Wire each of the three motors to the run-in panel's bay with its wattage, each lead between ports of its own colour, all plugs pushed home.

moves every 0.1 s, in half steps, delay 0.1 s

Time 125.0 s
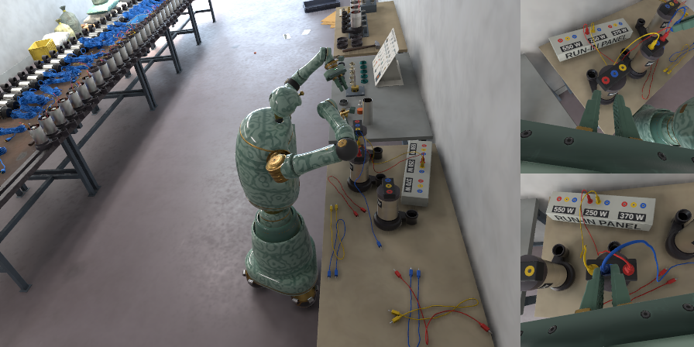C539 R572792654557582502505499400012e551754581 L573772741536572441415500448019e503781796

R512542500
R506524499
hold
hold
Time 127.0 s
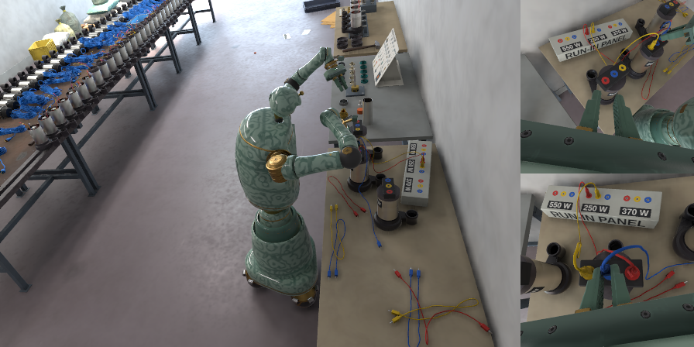C539 R574803654557582503506500400012e555765581 L573772741536572441415500448019e503781796

R498512500
R498510500
R498506500
hold
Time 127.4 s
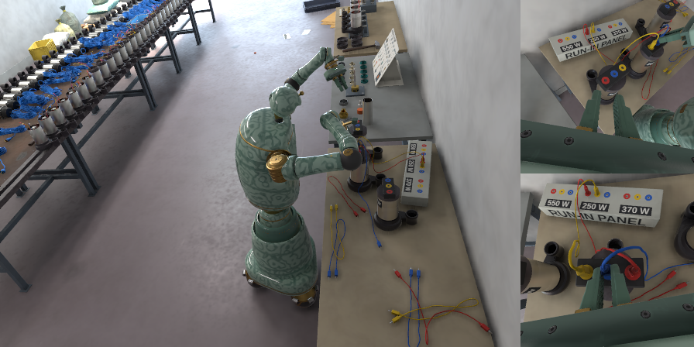C539 R574805654558582503506500400012e555766581 L573772741536572441415500448019e503781796

R498502500
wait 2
R500508500
R500514500499500504500
R500518500
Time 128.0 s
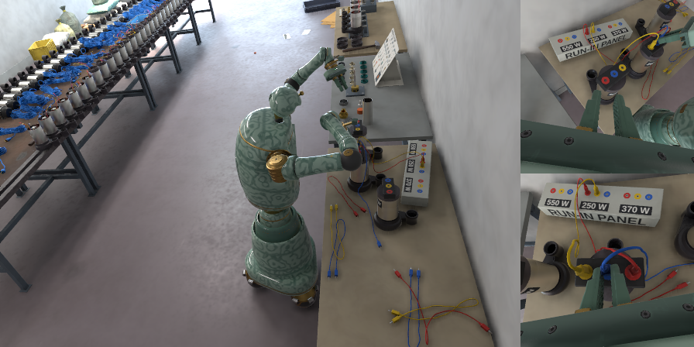C539 R574806654558582503506500400012e555767581 L573772741536572441415500448019e503781796

R500522498501500504500
R502522498
R502520498
R502522498499500506500
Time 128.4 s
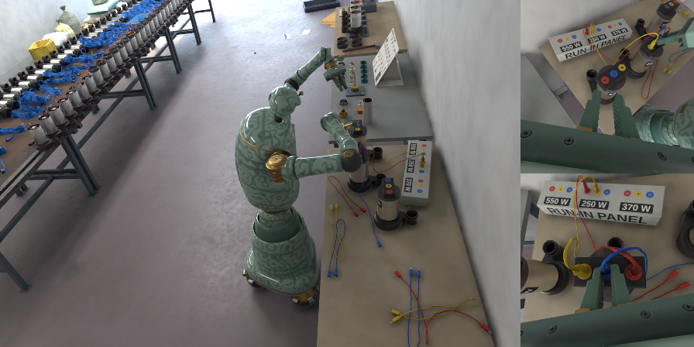C539 R574808654558582504506501400012e555769580 L572772741536572441415500448019e503781796

R502520498
R500514498499500504500
R500506500
R498502500500500502500
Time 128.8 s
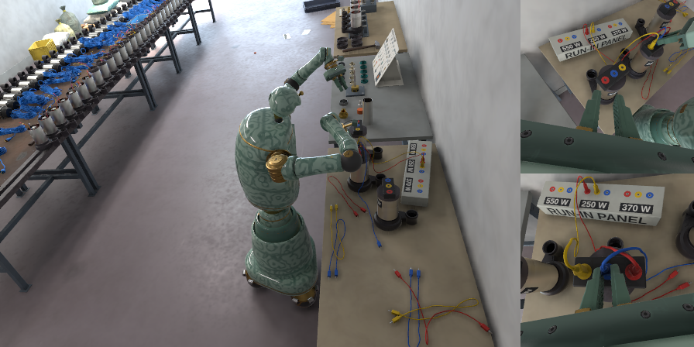C539 R574808654558582504506500400012e555768580 L573772741536572441415500448019e503781796

R498498500500500500500
R498496500
hold
hold
R498496500500500500510
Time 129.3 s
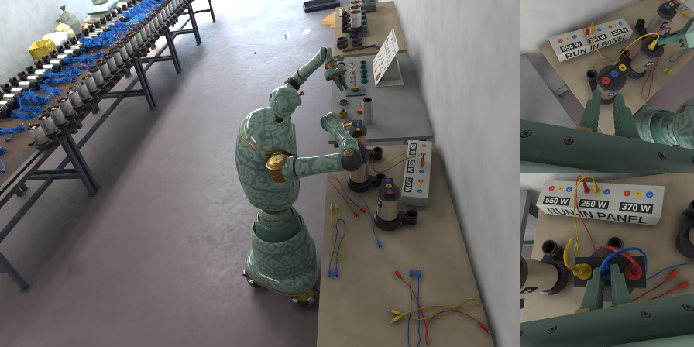C539 R574808654557582503506500400012e555768580 L573772741536572441415500448019e503781796

R498496500500500500508
hold
hold
R488496498
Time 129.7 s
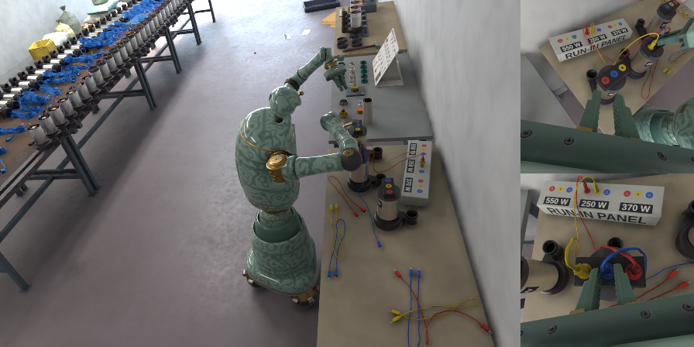C539 R574807654557582503506500400020e555767580 L573772741536572441415500448019e503781796

R470486496
R455470490500498502500e491466494
R451454479499494506500
R464462451495484513500
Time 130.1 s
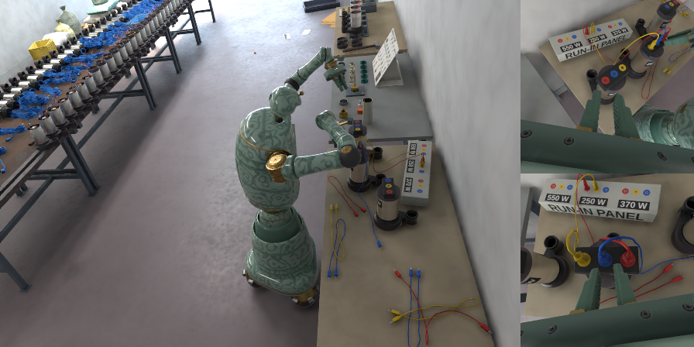C539 R567803652556582504507500400020e554763580 L573772741536572440415500448019e503781796

R484490414491472525500
R497514387488464532500e462572379
R500526378486460532500e448576385
R498532378482460529500e438564395
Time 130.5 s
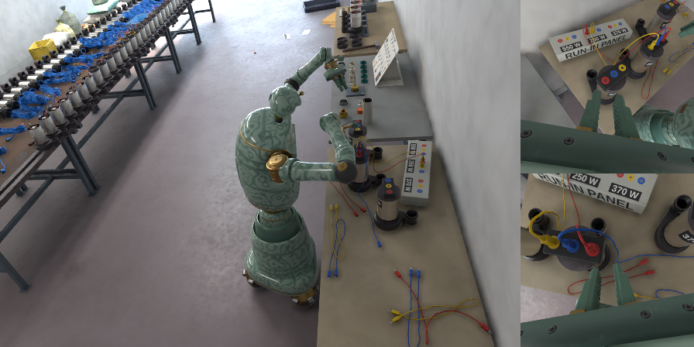C539 R564801633539592509529497404020e547767562 L573772741536572441415500448019e503781796

R494534377479460527500e435552413
R494538377478458522500e432546426
R494546377476456518500e429542434
R494554381475454512500e427546442
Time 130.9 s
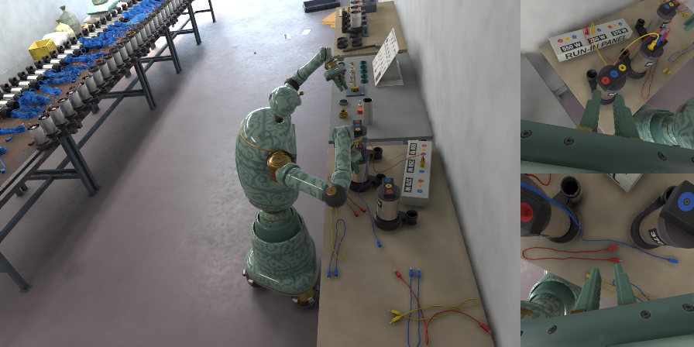C539 R564809607520598504557492419020e534779542 L573772741536572440415500448019e503781796

R493562387476452508500
R496568391477450506500
R501574398479448502500
R509578406480448498500
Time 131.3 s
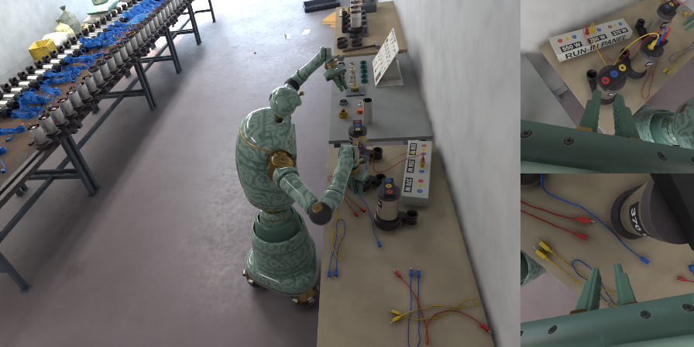C539 R563822584515599495583484446020e517789531 L573772741536572441415500448019e503781796

R516582413481446494500
R524580425483446495500
R533578431483446493500
R540574438483448493500
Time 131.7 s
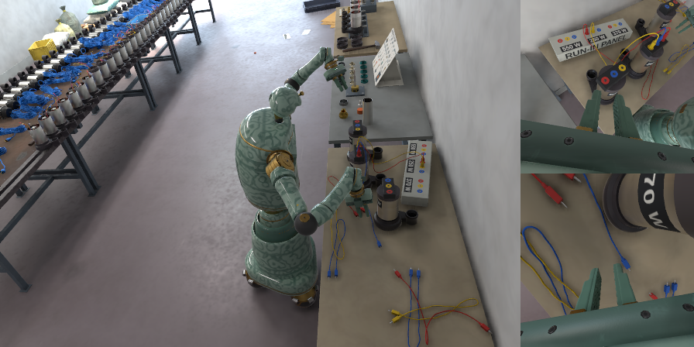C539 R567840567521597491596477484020e502796526 L573772741536572441415500448019e503781796

R540564448485454491500
R536552460487464492500
R528538471489474494500
R517522483495484495500
